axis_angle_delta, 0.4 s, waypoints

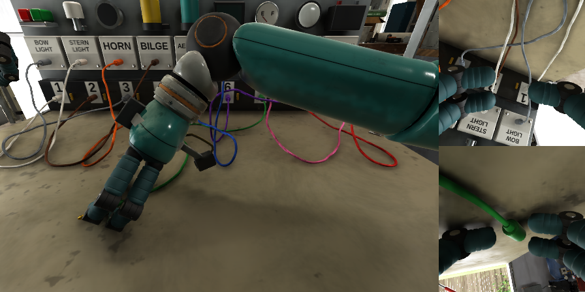R 373 140 7, -33 59 -74, -93 -32 17, 25, tips 0 -21 129, 12 21 130, -12 21 131. L 501 339 131, 67 0 -74, -26 93 -24, 25, tips 0 22 129, 12 -21 131, -12 -21 131. Base. Head 0 29. Camera 191 0 192, 88 0 -48, 0 -100 0

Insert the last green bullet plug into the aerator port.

right position: 0.0 0.0 -0.2; rotation: -0.56 -0.70 -0.44 0.1; gripper: 1.6; thumb: 0.0 0.5 0.0; index: 0.0 -0.4 0.1; middle: 0.0 -0.7 0.0
left position: 0.0 0.0 0.0; gripper: 2.6; thumb: 0.0 0.0 0.0; index: 0.0 0.0 0.0; middle: 0.0 0.0 0.0
base: 0.0 0.0 0.0
